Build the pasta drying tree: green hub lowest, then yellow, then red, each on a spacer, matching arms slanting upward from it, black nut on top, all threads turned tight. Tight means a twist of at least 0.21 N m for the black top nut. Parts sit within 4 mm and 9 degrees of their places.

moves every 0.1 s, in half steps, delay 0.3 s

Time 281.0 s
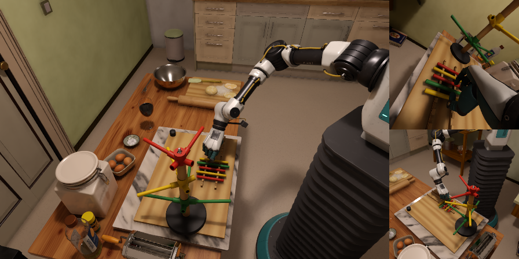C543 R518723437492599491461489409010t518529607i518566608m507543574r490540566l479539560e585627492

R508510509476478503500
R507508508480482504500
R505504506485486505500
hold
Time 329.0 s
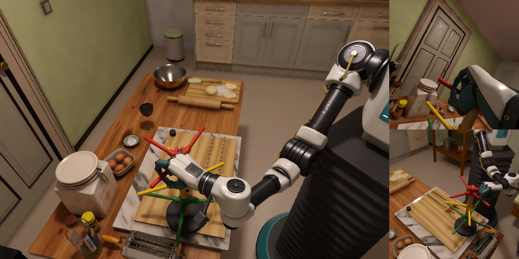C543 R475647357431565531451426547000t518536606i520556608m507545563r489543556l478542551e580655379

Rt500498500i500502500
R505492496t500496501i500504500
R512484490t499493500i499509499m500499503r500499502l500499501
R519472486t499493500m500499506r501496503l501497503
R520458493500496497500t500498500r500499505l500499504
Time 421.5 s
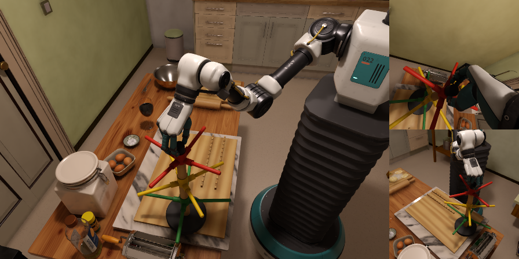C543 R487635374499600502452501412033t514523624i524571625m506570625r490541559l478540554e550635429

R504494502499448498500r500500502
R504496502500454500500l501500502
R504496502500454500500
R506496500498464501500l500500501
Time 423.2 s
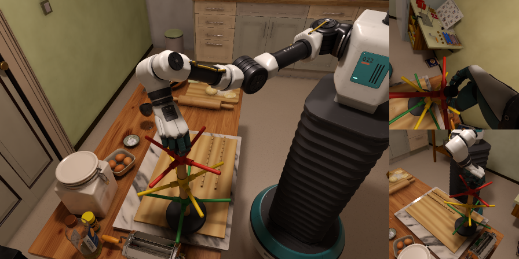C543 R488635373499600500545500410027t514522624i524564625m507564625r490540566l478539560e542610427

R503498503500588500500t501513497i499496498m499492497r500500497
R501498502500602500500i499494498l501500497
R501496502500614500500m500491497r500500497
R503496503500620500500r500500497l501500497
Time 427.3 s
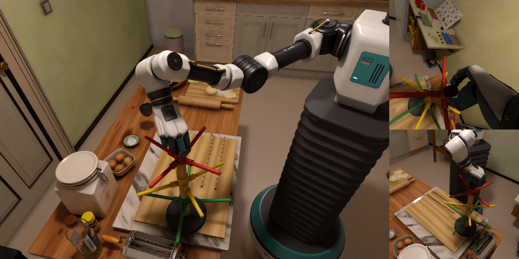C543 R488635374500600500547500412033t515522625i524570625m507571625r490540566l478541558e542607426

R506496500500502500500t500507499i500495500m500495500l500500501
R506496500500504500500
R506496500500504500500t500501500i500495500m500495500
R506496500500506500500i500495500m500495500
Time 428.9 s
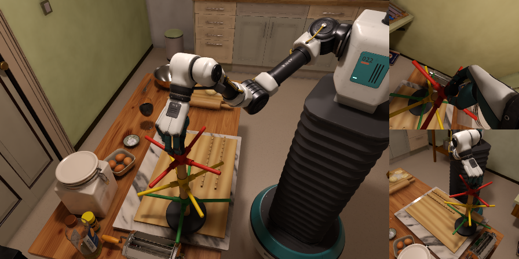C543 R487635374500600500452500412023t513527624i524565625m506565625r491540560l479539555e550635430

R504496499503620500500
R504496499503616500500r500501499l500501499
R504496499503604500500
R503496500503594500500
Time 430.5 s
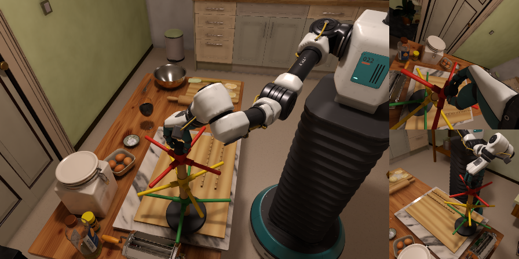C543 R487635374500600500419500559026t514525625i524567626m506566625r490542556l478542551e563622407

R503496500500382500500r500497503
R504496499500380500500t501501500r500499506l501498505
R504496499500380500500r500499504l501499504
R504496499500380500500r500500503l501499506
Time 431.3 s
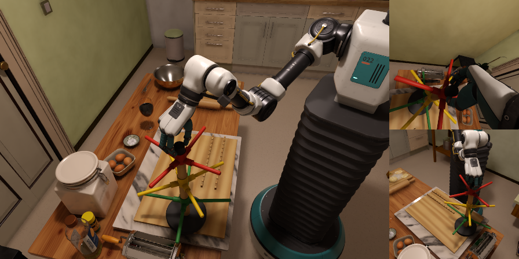C543 R487636374499600502434501424033t515522625i524570626m506570625r490540562l479540556e553637426

R504494502497432497500r500500502
R506496500499450498500
R504496502500454500500
R504494502500456500500
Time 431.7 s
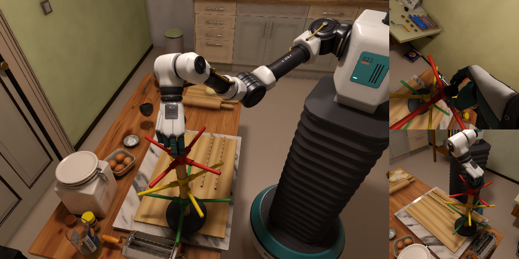C543 R487635374499600501507501400033t515522625i524570626m506570625r490540564l478539559e544625431

R506496500500464500500
R506496500500478500500
hold
hold
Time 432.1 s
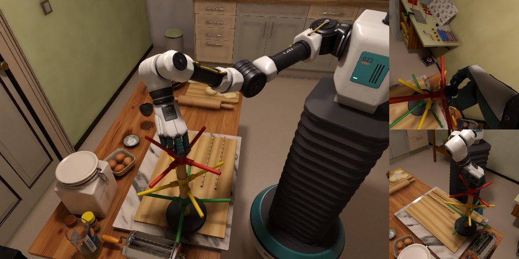C543 R487635374500600500541500409033t515522625i524570626m506570625r490540566l479539559e542611427

hold
R507496502500504500500t500506500i500494500m500495500
R507496502500506500500
R507496502500508500500t500501500i500494500m500495500
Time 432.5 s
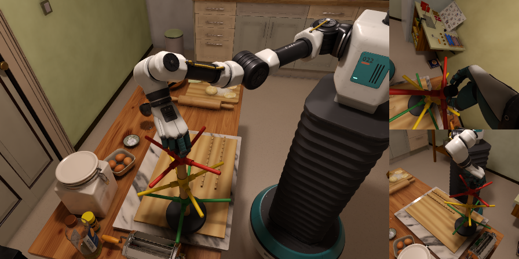C543 R487635374500600500550500413033t515522625i524570626m506570625r490540566l479539559e542604426

R506496500500512500500i500499500m500495500
R504498502501524502500t501503499i500498499m500500499
R504496502500540503500t502514497i499494498m500496498r500500499l500500499
R504498502498562501500t502522494i499490497m500493497r500500497l501500497
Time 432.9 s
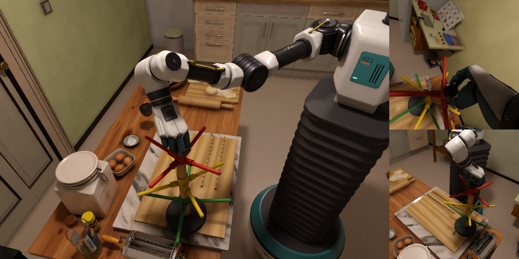C543 R487635374500600500546500411027t514524625i524566626m506566626r490540566l479539559e542607426

R504496502500578500500t503522494i498489497m500491497
R503496500500588500500r500500497
R504496499500600500500t504523493i498487496m500490496r500500497l501500498
R504496499500612500500t504526491i498486495m500489495l500500498
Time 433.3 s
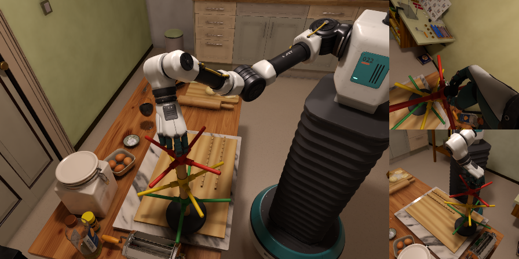C543 R487635374499600500520500402024t514526624i524565625m506565625r490540564l479539558e543621430

R503496500500618500500t505528490i497485495m500488495r500500497l500500498
R503496500500622500500r500500497l500500498
R503496500500620500500m499488495l500501498
R503496500503620500500r500501498l500501498
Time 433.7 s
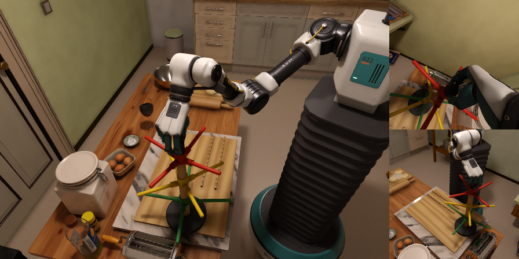C543 R487636374500600500452500412022t513527624i525565625m506565625r490540561l479539555e550635430

R503496500503620500500
R504496499503616500500
R506496500503604500500r499501499l500501499
R504496502503596500500
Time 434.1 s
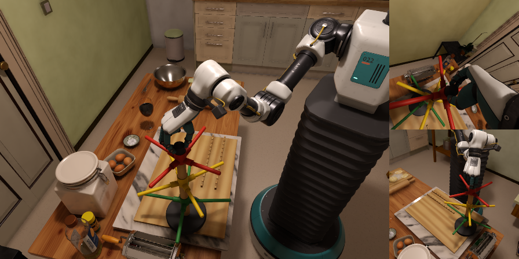C543 R487636374501600499402501479022t513527624i524565625m506564625r491540558l479540553e560637417

R504494502503572500500
R504494502500536500500t506520495i498488497m500492497r500502499l500501499
Rt507519495i498489497
Rt507522493i498487496m500490496
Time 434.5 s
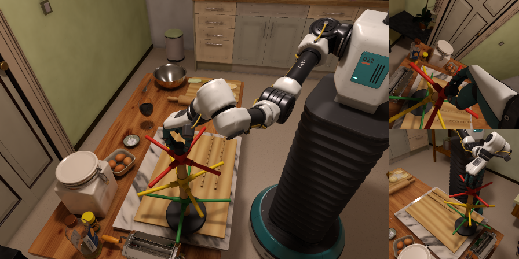C543 R487636374500600500415500552022t513527624i524565625m506565625r490541557l478541552e563624408

Rt507525492i498486496m500489496
Rt507528490i498484495m500488495
hold
hold
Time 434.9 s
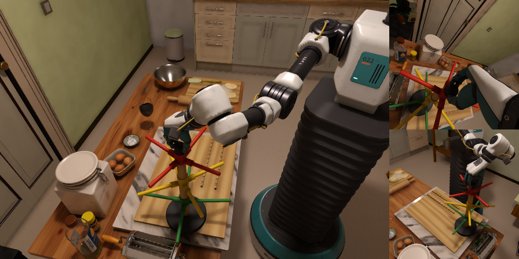C543 R487636374500600500424500565023t513527624i524565626m506564625r490543556l478542551e562619406

R502494499
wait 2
R503494500500498500500t506521493i497488496m500491496
R503494500500496500500t502507499i499496499m500497499
R502494499500494500500t500499500i500501500m500501500
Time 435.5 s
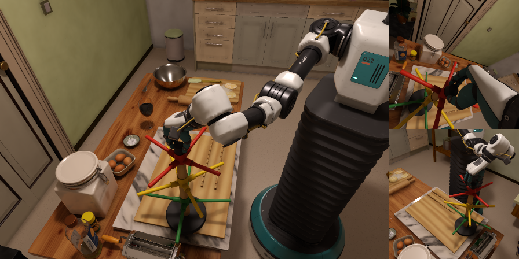C543 R487636374500600500424500565022t514527624i525565626m506564625r490543556l478542551e562619406

R504494499500490500500t500497500i500503500m500503500
R504496499500478500500t500496500i500505500m500505500
R504496499500460500500t501496500i500506500m500506500r500500503l501498502
R503498500500432500500t501498500i500504500m501505500r500499504l500499503
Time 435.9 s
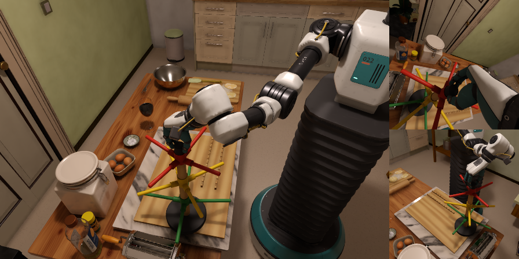C543 R487635374501600500422500563025t513525625i524565626m506565625r490543556l478542551e562619406

R503496503500408500500t501500500i499501500m501501500r500498507l500499504
R503496503500394500500t501501500r500499504l500499503
R504496502500390500500r500501503l501497504
R503496500500390500500r500500502l501498503
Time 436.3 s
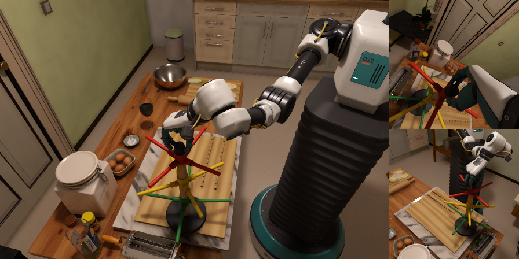C543 R487635374501600500408501538035t514522625i525572626m506572625r490542558l478541553e563627409

R503496500500392500500l501500504
R503496497499392498500r500500502l500500502
R504498499499390498500r500500502l500500501
R503496500499392498500r500499501
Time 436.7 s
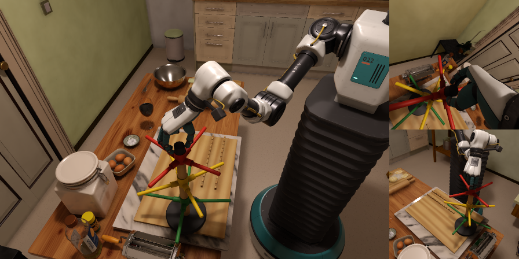C543 R487635374500600501407501463034t515522625i524571626m507571625r490542563l479538557e559637419

R503496500499392498500r500499501
R504494499499400498500
R504496499499408498500
R506496500499432498500
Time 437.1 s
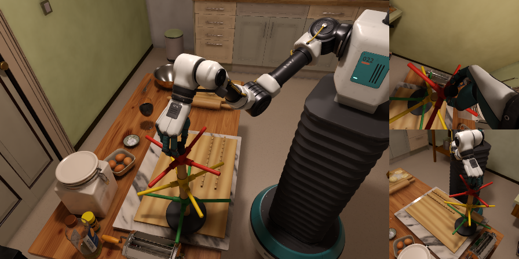C543 R487636374500600501460501408034t515522625i523571626m507571625r490541566l479539559e549634430

R506494500497464500500
R504494502498490501500
hold
R504496502
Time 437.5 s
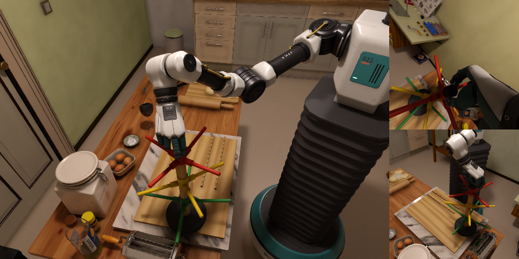C543 R487635373500600500522500402034t515522625i523571626m507571625r490540566l479539559e543619429

Rt500506500i500493500m500495500
R504498502500504500500
R504496502500506500500t500501500i500493500m500495500
R504496502500508500500i500498499m500495500
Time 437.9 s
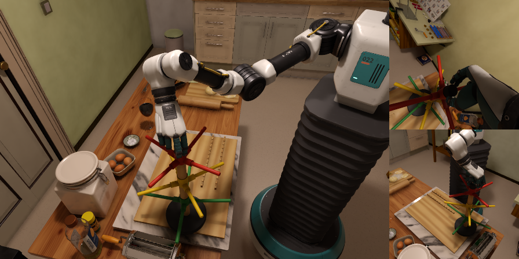C543 R487635373499600500527500404034t515522625i523571626m507571625r490540566l479539559e543618429

R503498500500508500500m500495500
R504498502500512500500t500503499i500496499m499500500
R504496502500516500500t502519495i499490497m499495497r500500499l500501499
R503496503500522500500t504532489i498483495m499488494r500500497l501501498
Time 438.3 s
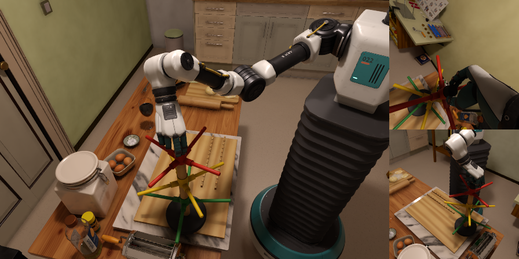C543 R487635373500600500523500403027t515523625i524566626m507565625r490540566l479539559e543619430

R504496502501532502500t505536486i497481493m500485493l501501497
R504496502501554502500t505535486i496480493r500500497
R503496500500574500500i496479493r500500497l500500498
R504496502500586500500t507528490i497484494m499489495r500500497l500500498
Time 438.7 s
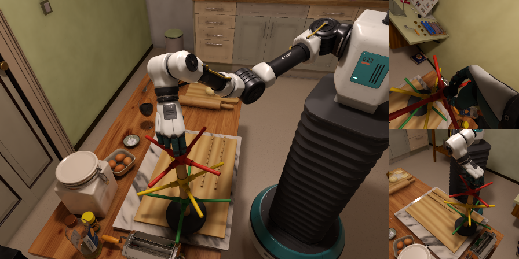C543 R487635374500600500512500401022t514526624i525564625m506563624r490540565l479539558e543623431

R504498502500588500500t509528490r500500497l500500498
R503498500503588500500t511530489i496484494m498487494r500500497l500501498
R503498500503588500500t512530489m499487495l500501498
R503498500503588500500t513534486i495482493m499486494r500501498l500501498
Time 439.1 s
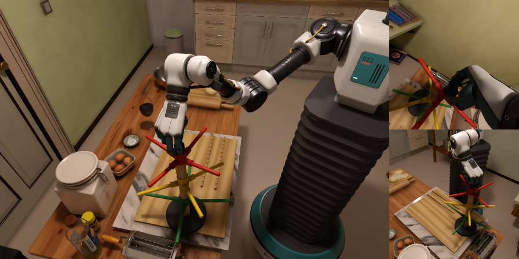C543 R487636374500600500465500406020t509527624i526563625m507563624r490540561l479540555e548634431

R504500499500588500500t514537484i495480492m499484493l500501498
R504500499502588499500t515539482i495479491r499501498
R504500499503588500500r499501499l500501499
R504502499503588500500m500484492
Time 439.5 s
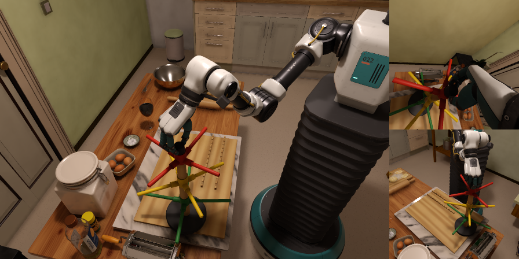C543 R487636374500600500417500444020t509528623i525562625m506563624r490541558l479541553e556638423

R504502499503582500500t517538482r500502499
R503500500502554499500
R503500500502524499500
Rt520538482i495478491m501483492
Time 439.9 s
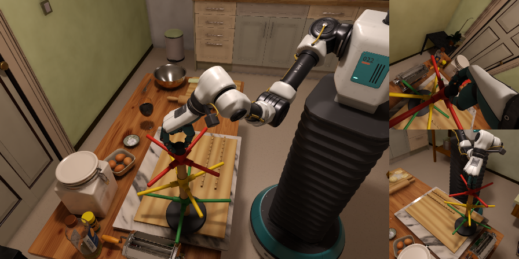C543 R487636374500600499400500503019t507529623i525562625m505563624r490542557l478542551e563634414

hold
hold
R503502497502498499500t511521494i495488496m499491497
R503502495500494497500t499500500i499500500m498500500
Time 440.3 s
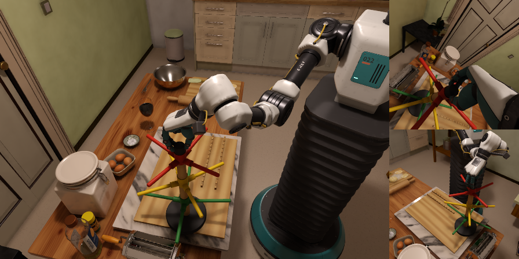C543 R487636374499600500404499527018t507529623i526562625m505563624r490543556l478542551e563631411

R505502496500492497500t499498500i499502500m498502500
R503502497502490499500t500496500i500504500m499504500
R504500499502480499500t503494500i500508500m500507500r500499502l500499501
R504496502500468500500t506495500i498508500m501508500r500500504l501498505
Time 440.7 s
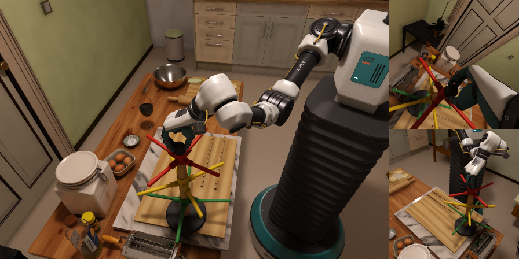C543 R487636374499600500403499525020t507528623i527562625m506563625r490543556l478542551e563631411

R503494503500446500500t506498501i497505500m501503501r500499504l500499503
R503492503500426500500t505501501r500497504l501499505
R503492503500414500500r500497504l500499504
R504490502500418500500r500499505
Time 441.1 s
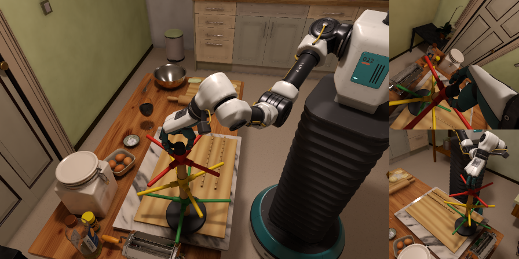C543 R487636374500600500401500511033t510522623i527570625m506571625r490543558l478541553e563633412

R503492500500446500500l500499502
Rr500500502
Rr500500501l501500501
hold
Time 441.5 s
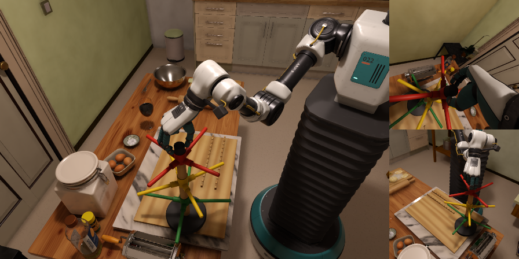C543 R487636374500600501410500457033t514522624i524571625m506571625r490540563l478539558e558638420

hold
R504496502499502498500t501505500i500496500m500495500
R504496502500506500500
R503496500500508500500t501502500i500496500m500494500
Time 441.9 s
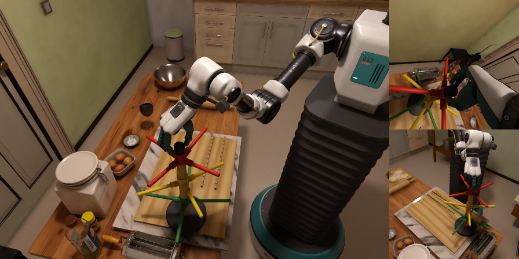C543 R487635374500600501414500449033t514522624i524571625m506571625r490540566l479539559e557638422

R503496497500508500500t500499500i500496500m500494500
R503496497500512500500i500496500m500499500
R504496499500514500500i500495500
R504496502500518500500i500495500
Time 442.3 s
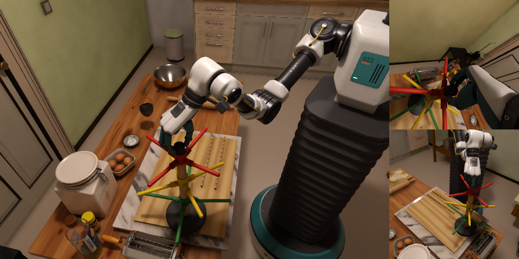C543 R487635374500600501412500452027t515524625i524567625m506566626r490540566l479539559e557638421

R504498502500522500500t501509498i499497499m500495498
R506498500500536500500t502522494i498491497m500488496r500500498l500500498
R506498500501550502500t504533488i497486494m499483492r500500497
R504498502501556502500t506538484i497482492m499479490l501500497
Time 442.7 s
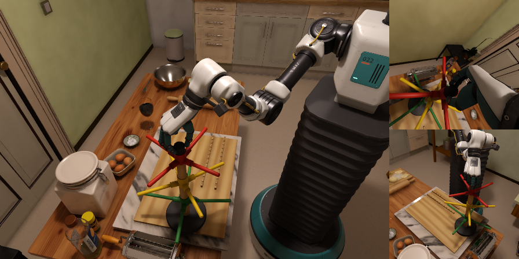C543 R487635374501600500408501461027t515523625i525564626m506565626r490540566l479539559e559637420

R504500502501558502500t508538484i497482493m498478489r500500497
R504500505500558500500t511537484i497484494r500500497l501501498
R504502505500554500500t514537484m498476489l500500498
R504500505500536500500t516536485m502478490r500500497l500500498
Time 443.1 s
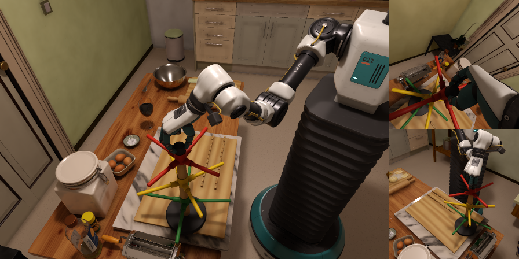C543 R487636373500600500400500491021t510527623i524561624m507565626r490540563l479539557e562635415

hold
Rt518535485i494483493m495476488r500501497l500501498
hold
Rt517537484l500501498
